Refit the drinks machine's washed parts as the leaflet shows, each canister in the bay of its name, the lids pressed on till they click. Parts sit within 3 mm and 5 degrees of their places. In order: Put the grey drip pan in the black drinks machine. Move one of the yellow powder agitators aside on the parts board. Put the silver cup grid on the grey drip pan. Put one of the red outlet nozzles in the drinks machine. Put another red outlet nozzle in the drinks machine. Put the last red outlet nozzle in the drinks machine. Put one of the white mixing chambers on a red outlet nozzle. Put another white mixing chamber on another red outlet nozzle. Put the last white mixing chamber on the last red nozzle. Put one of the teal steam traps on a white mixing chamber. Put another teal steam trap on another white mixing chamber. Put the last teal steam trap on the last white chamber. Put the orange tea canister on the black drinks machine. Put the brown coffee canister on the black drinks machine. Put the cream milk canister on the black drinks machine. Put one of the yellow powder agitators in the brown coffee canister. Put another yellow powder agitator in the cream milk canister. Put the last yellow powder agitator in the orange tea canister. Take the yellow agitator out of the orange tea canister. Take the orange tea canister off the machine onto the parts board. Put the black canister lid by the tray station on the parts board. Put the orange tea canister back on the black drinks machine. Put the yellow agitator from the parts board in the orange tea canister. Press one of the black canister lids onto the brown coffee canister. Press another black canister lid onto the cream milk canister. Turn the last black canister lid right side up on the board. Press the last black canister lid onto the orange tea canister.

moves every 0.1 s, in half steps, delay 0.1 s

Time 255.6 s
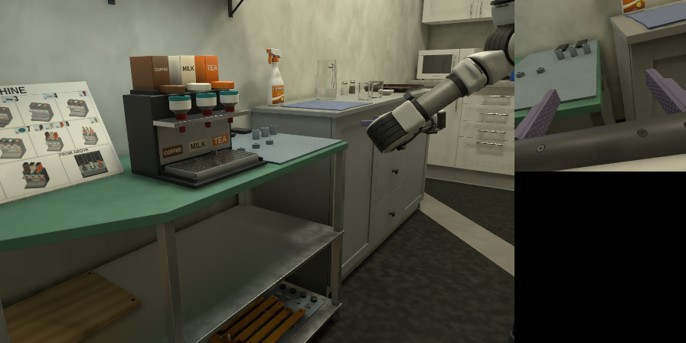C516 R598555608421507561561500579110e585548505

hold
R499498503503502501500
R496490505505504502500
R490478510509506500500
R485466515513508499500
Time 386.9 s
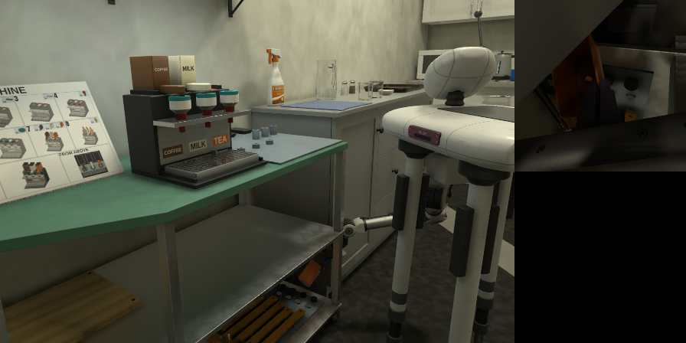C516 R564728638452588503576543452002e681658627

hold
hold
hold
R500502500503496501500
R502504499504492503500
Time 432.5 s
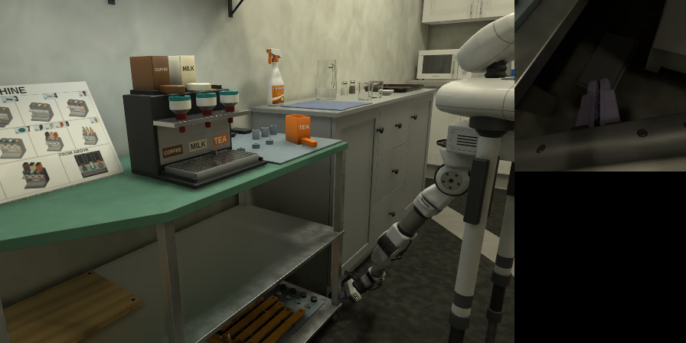C516 R576769636421561505506500600003e621665575

R475482505500502500500
R466494505
R460500506499502498500
R461502508501502497500
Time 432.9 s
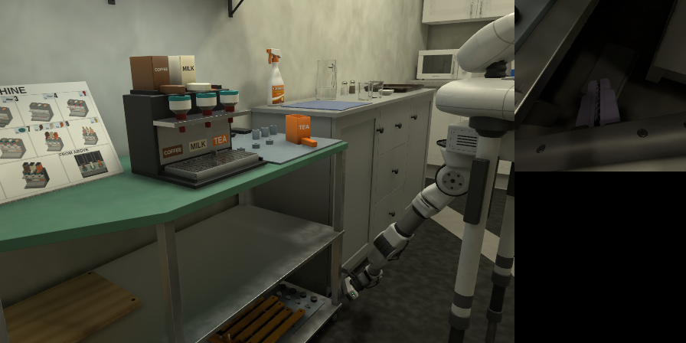C516 R571767637421561505507500600003e616664574

R471508505
R485514502
R497516499
R503512498
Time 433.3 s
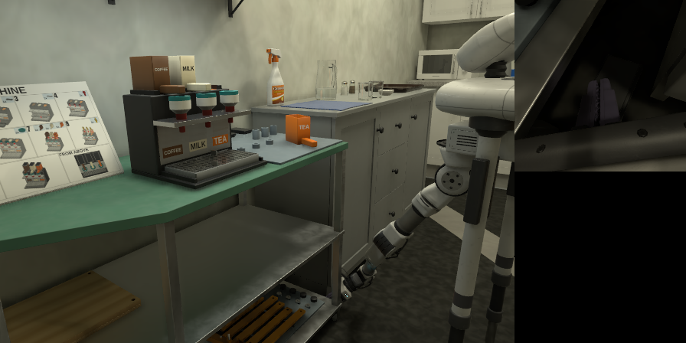C516 R565769638422562506508500600003e618663577

R515508498
R525506495
R531506494
R530506492
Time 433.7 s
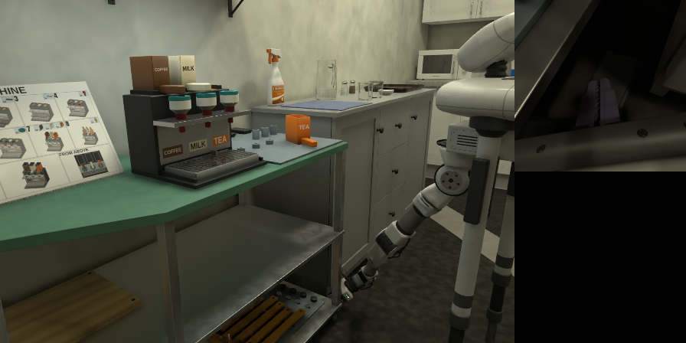C516 R568769637421561506508500600003e619664577

R530506492
R530506492
R528506493
R528506493
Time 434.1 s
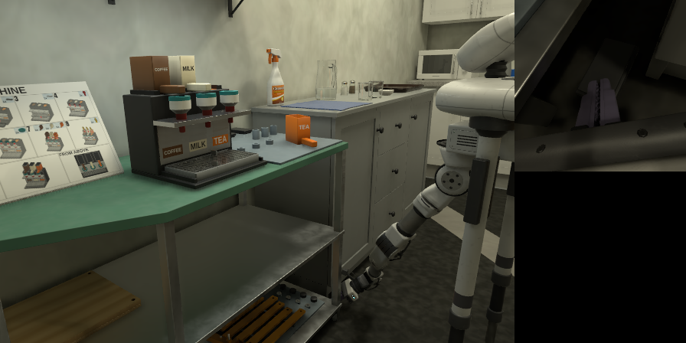C516 R575769636421561506508500600003e619665574

R530506492e497502495
R531504494e496502497
R528504493e499500498
R530504492e502500499
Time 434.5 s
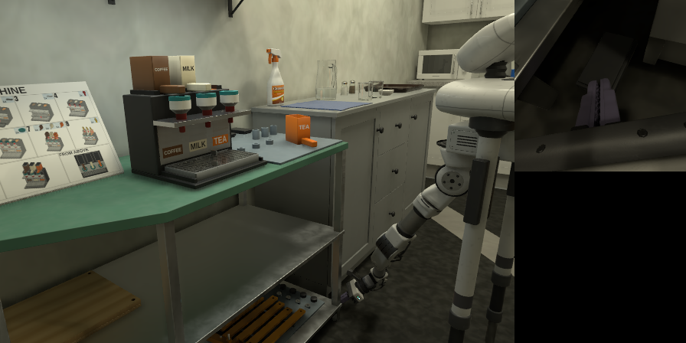C516 R580770635421561506508499600003e619666573

R528504493
R528504496
hold
R508504498
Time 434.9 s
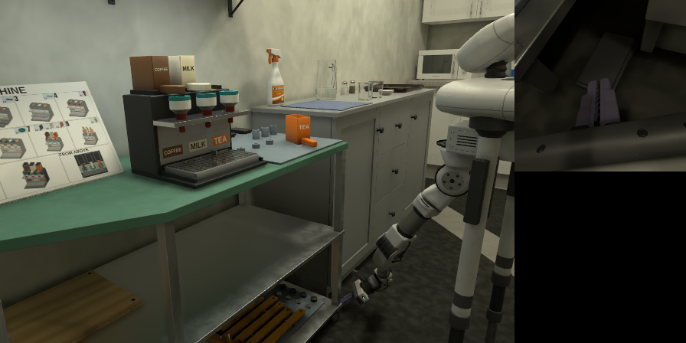C516 R585770635421561506508499600003e619666573

hold
hold
R498492501499502498500
R489482504
R469484510499504498500
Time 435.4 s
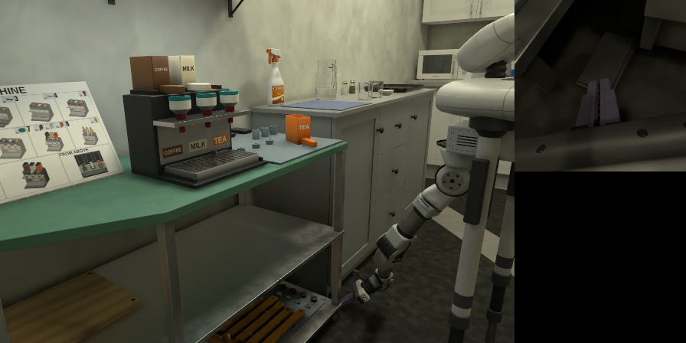C516 R585769635422562507509500600003e617665572

R458494515499506498500
R451500516499508498500
R450502517499508498500
R451502516499508498500
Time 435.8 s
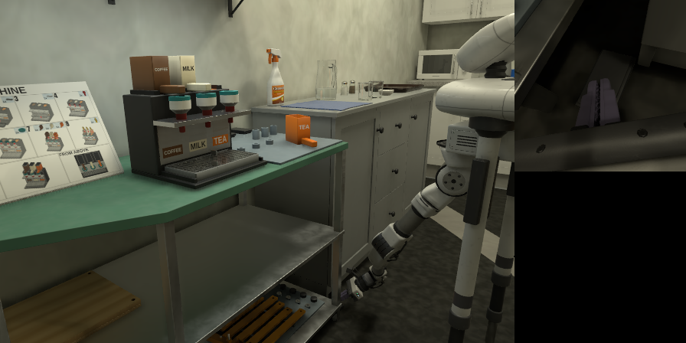C516 R577767637422562509512500599003e614664572

R453502515501508497500
R465508511
R481514506499502498500
R496516500
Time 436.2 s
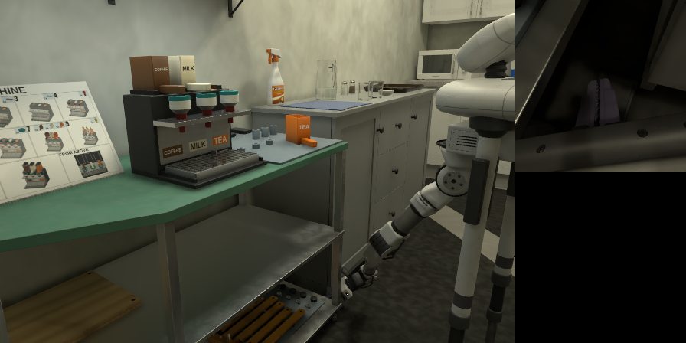C516 R568768640424564513517500599003e614663575

R504512495
R516510491
R524510486
R532510484
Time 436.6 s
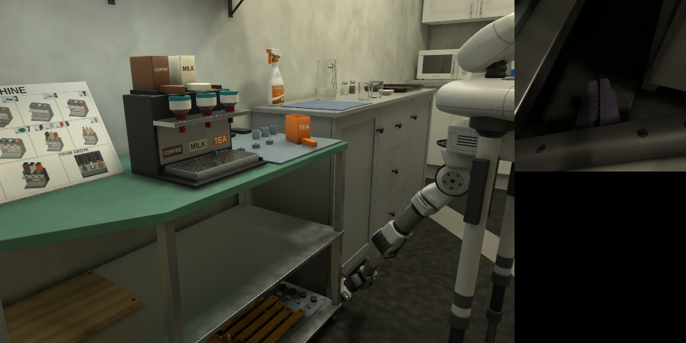C516 R569769640424563513517501599003e615663574

R536508487
R537508488500500496500
R536508491
R538508490
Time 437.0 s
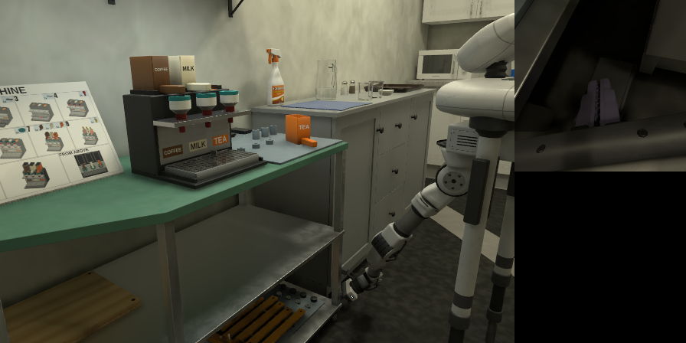C516 R575769637424564513517500599003e614664571

R541508491498500497500
R538508490
R536508491500500496500
R536508491500500496500
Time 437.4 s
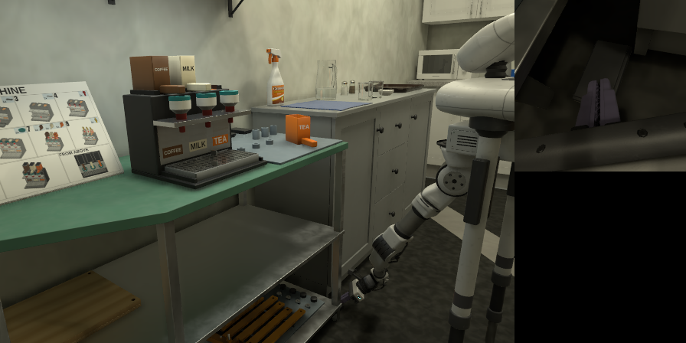C516 R582770636424564513517501598003e615665569

R538508490500500496500e502500499
R541506491498500497500e500496504
R536498494498500497500e499498503
R536500494e502500499
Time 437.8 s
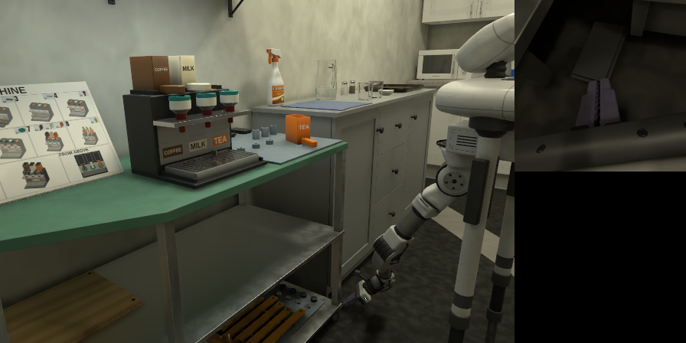C516 R590771635426566513518500598003e615666569

R533500493e502498503
R533500493499500498500e502500503
R527500494e503500501
R517500497
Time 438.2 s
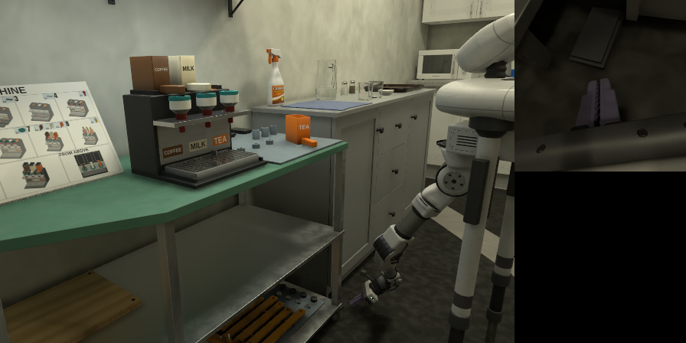C516 R597771633427567513518501598003e615666569

hold
hold
hold
R486490503501506497540
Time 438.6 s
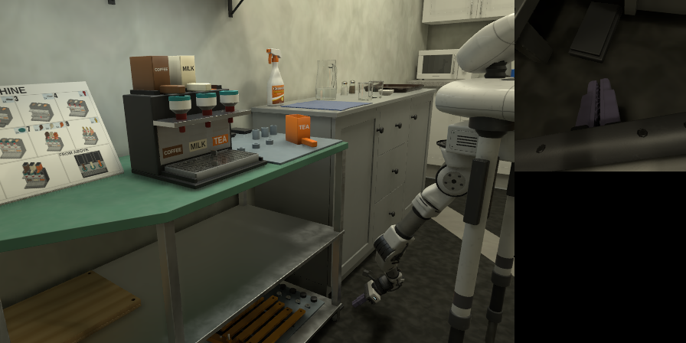C516 R599771633427567512518501598003e616666570

R471482505500512496540
R460480506498514497540
R463488507498514497540
R463494504498514497540
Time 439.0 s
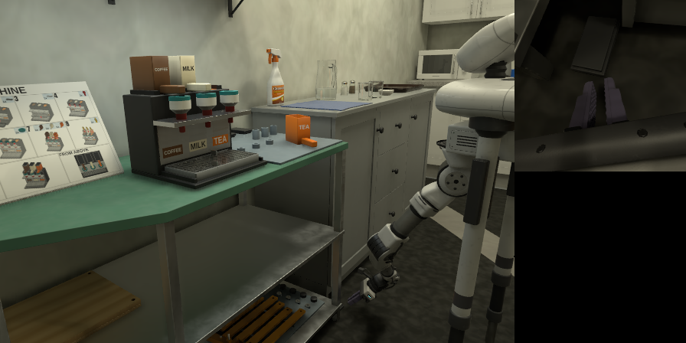C516 R593767634430569518525501597020e609663567

R463500504500514496540
R468504504500514496528
R466504505499512498500
R469504506498512497500
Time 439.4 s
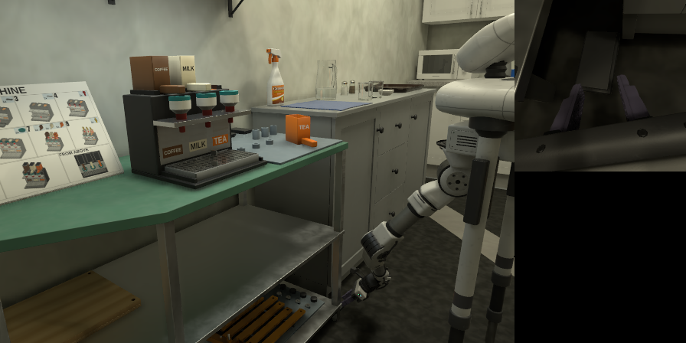C516 R585767635434571524535501594043e602660564

R466504505498512497500
R471504505498512497500
R477504504499510498500
R485502502
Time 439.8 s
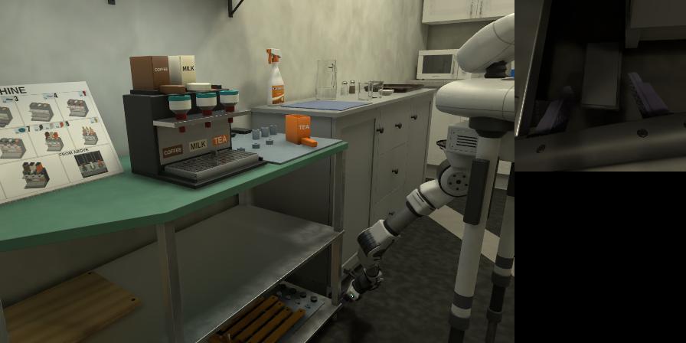C516 R579768636437573528543502590070e598658563

hold
R500500500
hold
R498502501502502499500
R492508507502504499500
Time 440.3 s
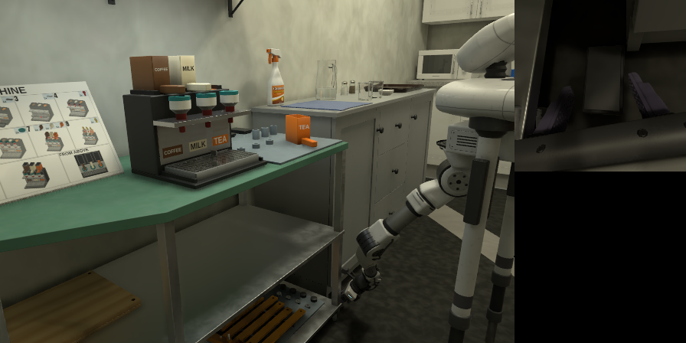C516 R578768636438573529544501590070e598657563

R485514511502506499500
R484518512502506499500
R484518509500506500500
R488518507500504500500
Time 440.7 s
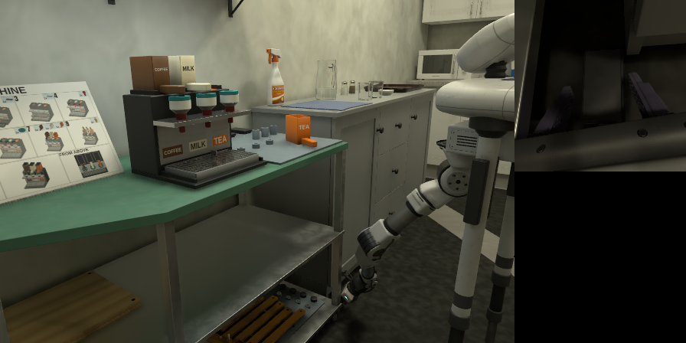C516 R575771638440573533547500588070e599658564

R491514505
R497508504
hold
hold
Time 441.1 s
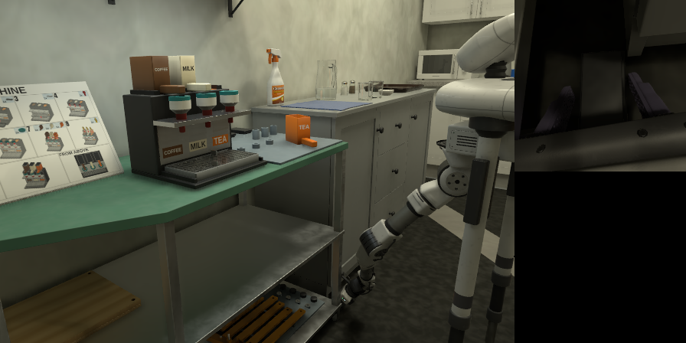C516 R573773639440573533549500587070e601659566

R500502500
R500504500500500500470
hold
hold
hold
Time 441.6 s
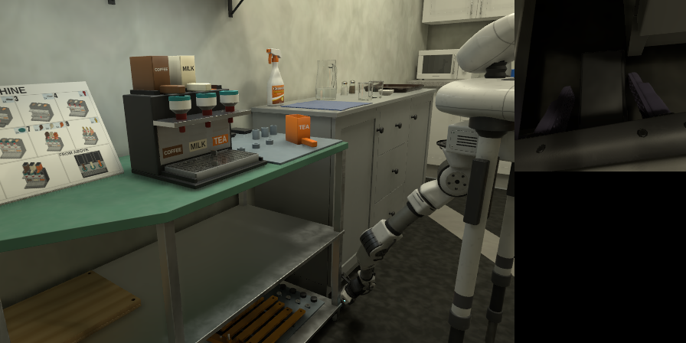C516 R573774639440573533548500587068e602659566

hold
hold
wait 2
R509494495
R518486492e489500476
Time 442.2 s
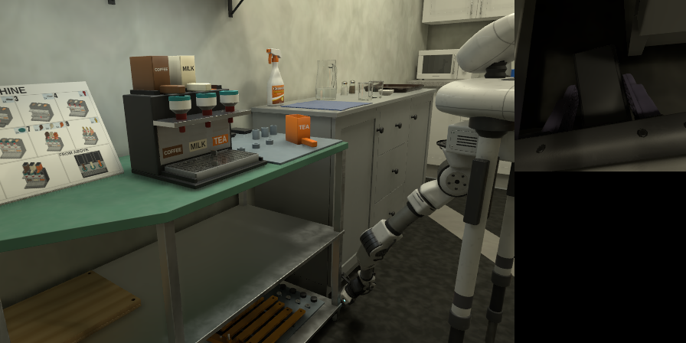C516 R573774639440573533548500587057e601659566

R525480488e489504465
R533480486e490506466
R543480483
R552478482
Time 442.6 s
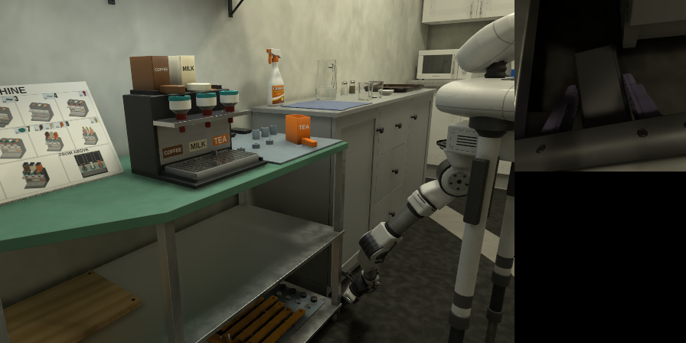C516 R579771637440573533549500587057e599659561

R560478480
R563476481
R565472484498502497500
R566468491496504493500
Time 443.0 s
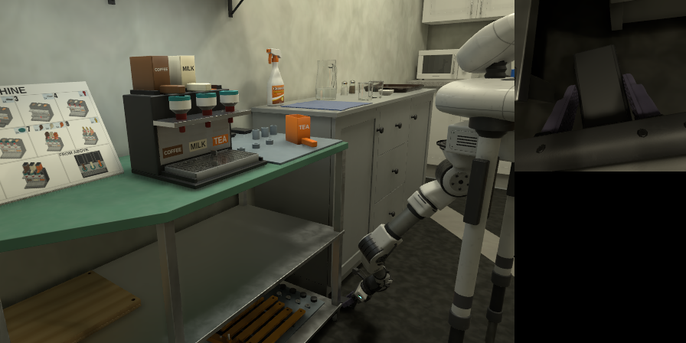C516 R592765632440573533549500587057e597660555

R569464496495504491500
R573460500494504490500
R573456503493506488500
R571456504491506489500
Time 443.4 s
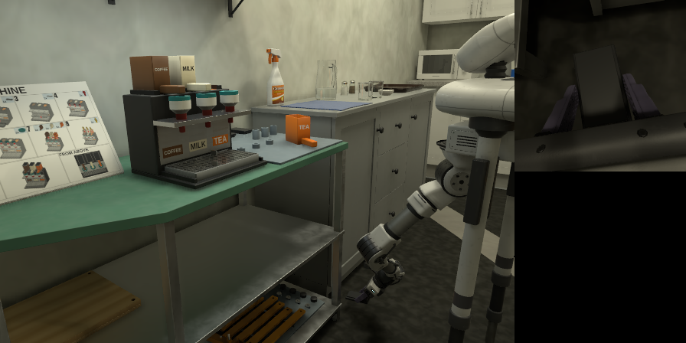C516 R605759631446578532551500586057e596659555

R564462503492506491500
R556470501495504491500
R532482500
hold
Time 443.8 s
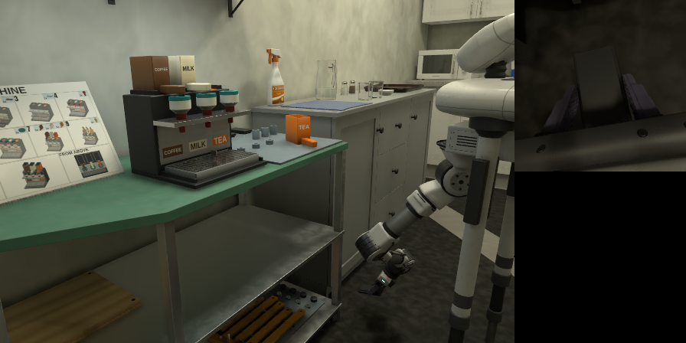C516 R620750632454583531555500584057e595658556

hold
hold
R500498500
R500494500e502494499
R498488501e502486499
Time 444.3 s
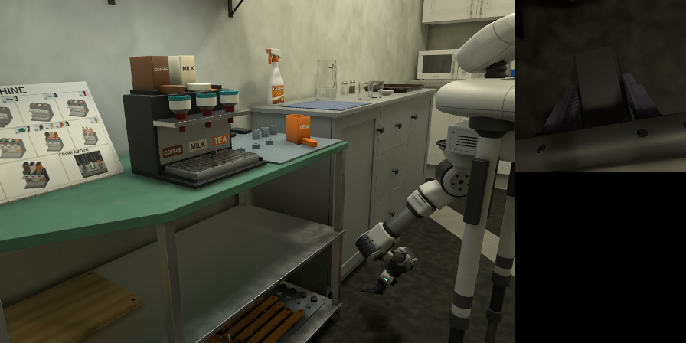C516 R621750632454583531555500584057e595657556

R498480501e500480500
R500474500e500474500
R500468500e500466500
R500462500e500460500
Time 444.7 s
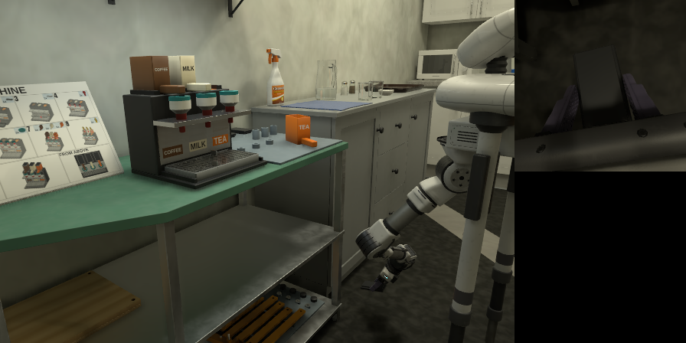C516 R620745632454583531555500584057e595652556

R500456500e500458500
R500448500e497454499
R500446500e495452498
R500450500e497454499
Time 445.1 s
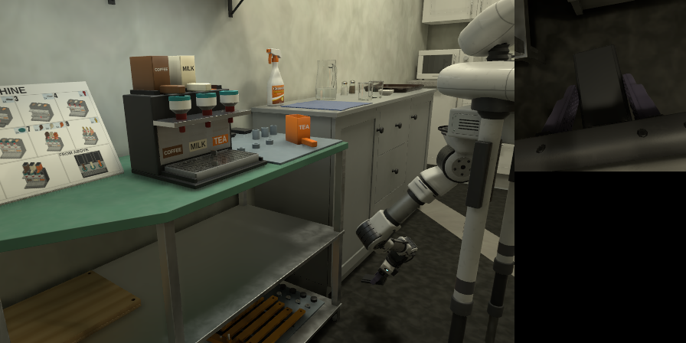C516 R620735632454583531555500584057e595642556

R500454500e500456500
R500456500e500456500
R500458500e500456500
R500458500e500456500
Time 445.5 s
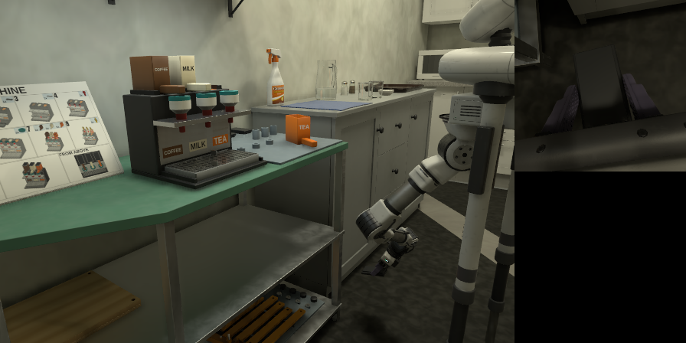C516 R620727632454583530555500584057e595635556

R500456500e500456500
R502458499e500458500
R500456500e500458500
R500458500e500458500
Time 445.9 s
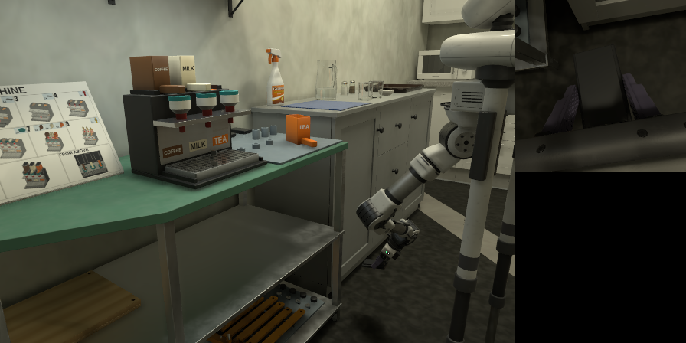C516 R620718632454583531555500584057e595626556

R500458500e500458500
R500460500e500458500
R500456500e500458500
R500456500e500458500
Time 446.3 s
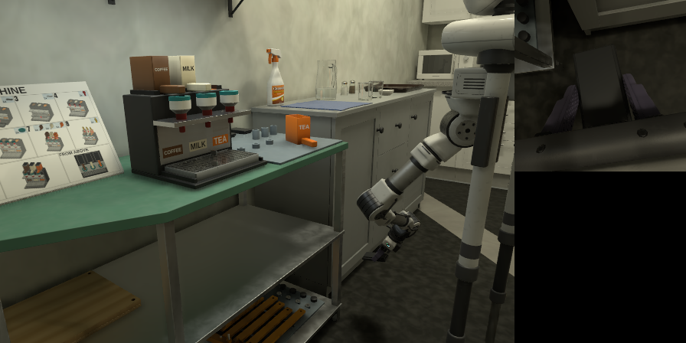C516 R620708632454583531555500584057e594615556

R500458500e500458500
R500460500e500458500
R500460500e500458500
R500458500e500458500
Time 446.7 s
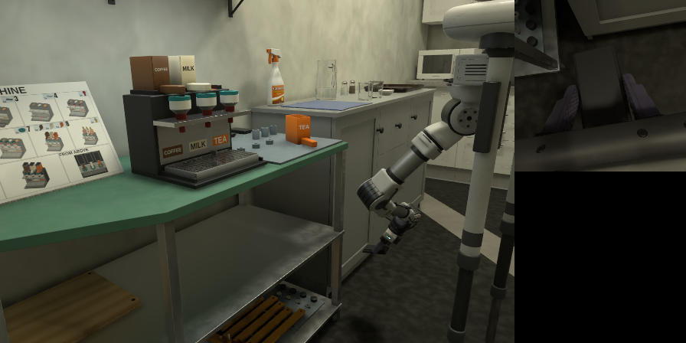C516 R620699632454583531555500584057e594606556

R500458500e500458500
R500458500e500458500
R500456500e500458500
R500458500e500458500
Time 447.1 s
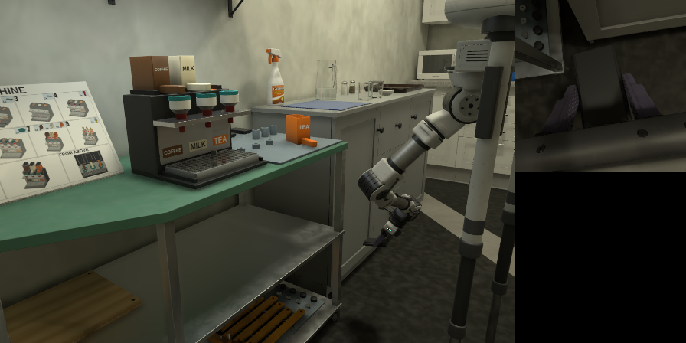C516 R620690632454583530555500584057e594598556

R500460500e500458500
R500458500e500458500
R500458500e500458500
R500456500e500458500
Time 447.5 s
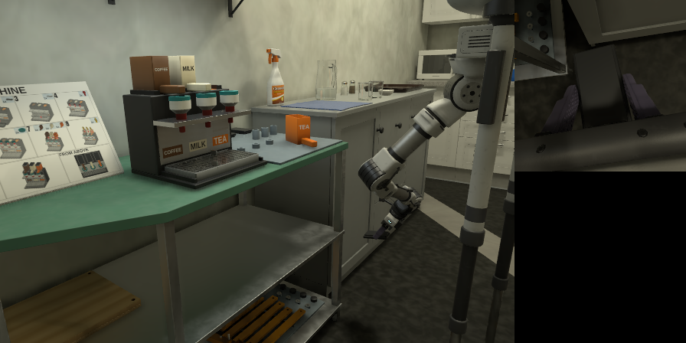C516 R620681632454583531555500584057e594589556

R500458500e500458500
R500458500e500458500
R500458500e500458500
R500460500e500458500
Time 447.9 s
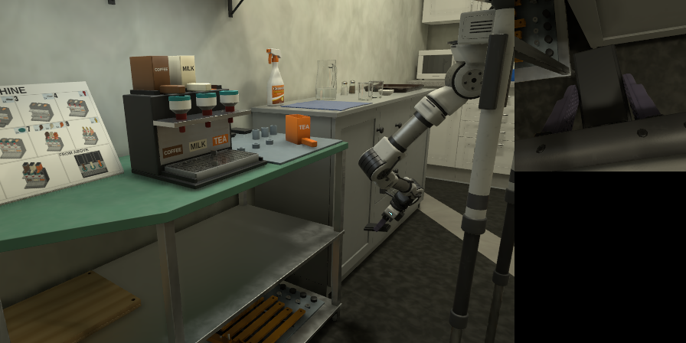C516 R620672632454583530555500584057e594580556

R500458500e500458500
R500458500e500458500
R500456500e500458500
R500458500e500458500
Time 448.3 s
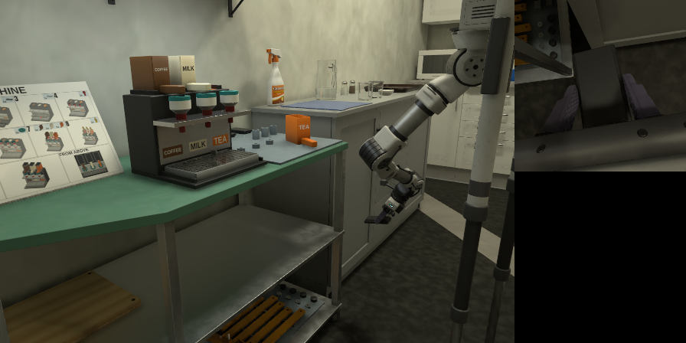C516 R620665632454583531555500584057e594573556

R500458500e502458499
R500460500e503458501
R500464500e503458501
R500470500e505462502
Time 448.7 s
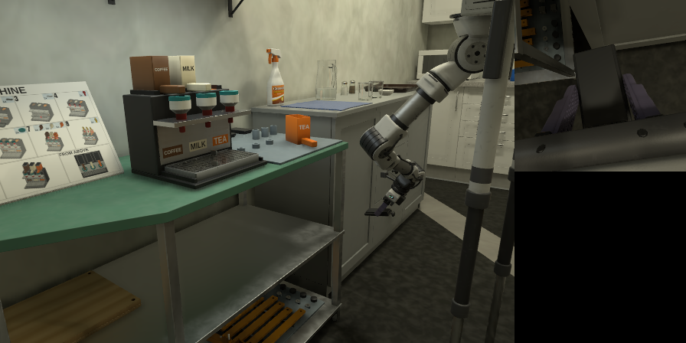C516 R620655632454583530555500584057e595562556

R500476500e503470501
R500482500e500480500
R500488500e500490500
hold
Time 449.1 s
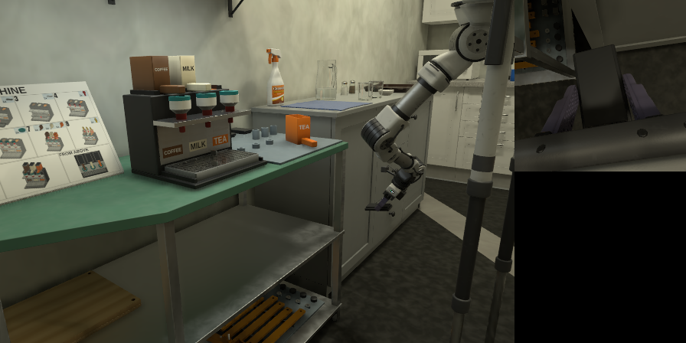C516 R620651632454583530555500584057e595558556

hold
hold
R495476482495504496500
R488452466490506490500
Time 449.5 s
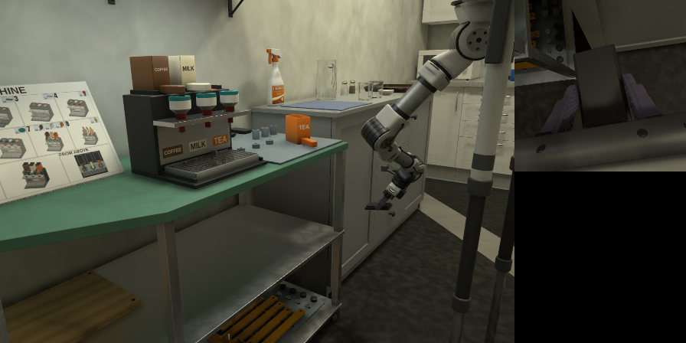C516 R620649631455584530555500583057e594557555

R479432450485506485500
R476422440481508483500
R473414435481508483500
R474414432480508481500e438426443
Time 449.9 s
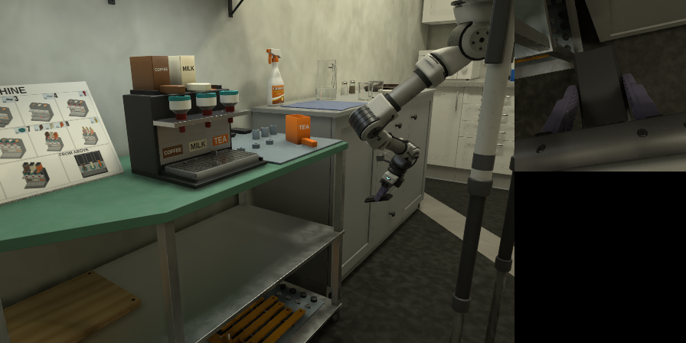C516 R616635621465591523559502580057e583548549

R474414432480508481500e446426441
R475414434480510481500e452420442
R475414434480510481500e457414444
R474414432480508481500e464410444
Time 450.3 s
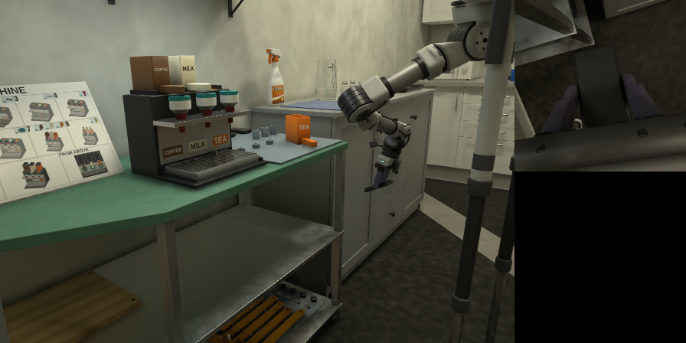C516 R611618607478597513565504576057e571532537

R474414432481508483500e471412440
R474412432481510483500e479410438
R474412432480508481500e486408439
R470414434481508483500e494410437
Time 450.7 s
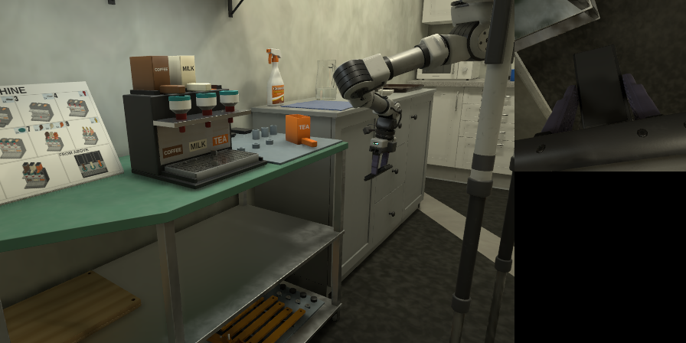C516 R605597592493600499570506571057e564508521

R465416437482506485500
R457416439486502487500
R447420442490498490500
R439426445493496492500
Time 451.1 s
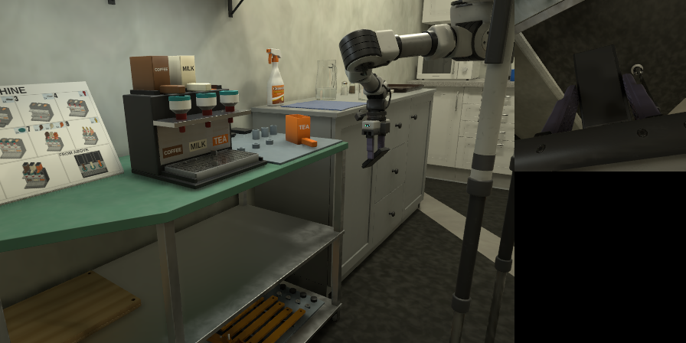C516 R597580579502599490572506569057e566491506

R431430451496494497500
R424434455498492501500
R421438457501490502500
R419440458501488502500
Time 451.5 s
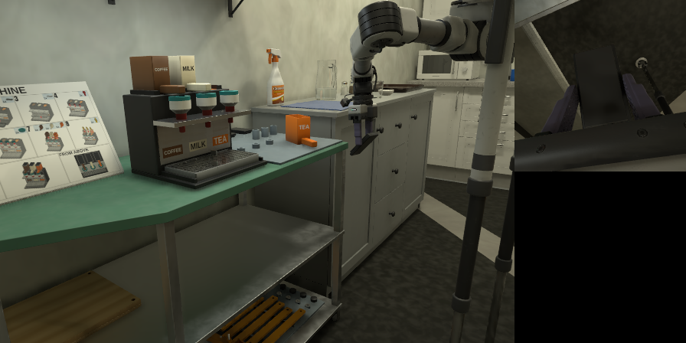C516 R584567570504599489569506572057e572481494

R418438459502486503500
R416438460502486503500e540458457
R418440459502488503500e537464463
R418440459502488503500e532470471
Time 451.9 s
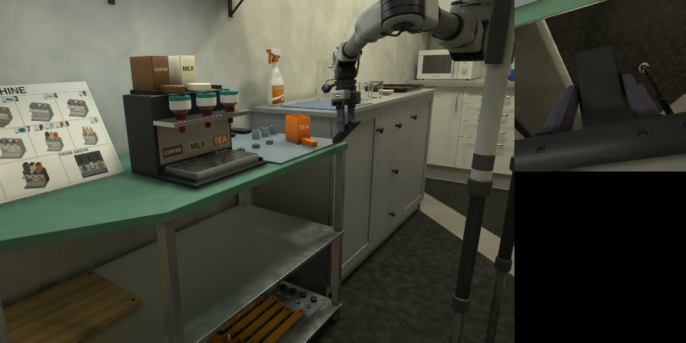C516 R567554561503600491561505579057e581472483

R416442460503488505500e529474474
R412446465504488507500
R408460476510490513500
R407476490515492519500e511506487
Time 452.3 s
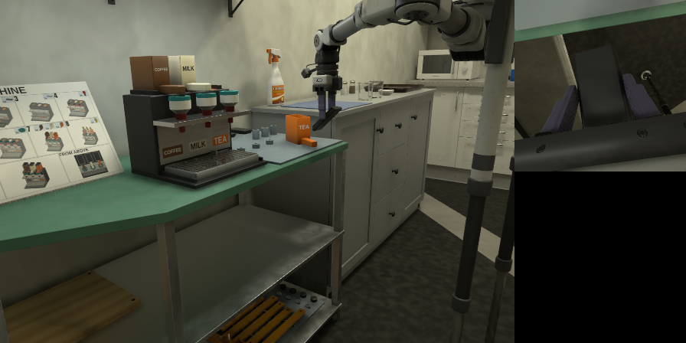C516 R549542553500600494554505584057e587467477

R419498506518496524500
R434514521519500526500
R449528531520502528500
R455534534520504528500
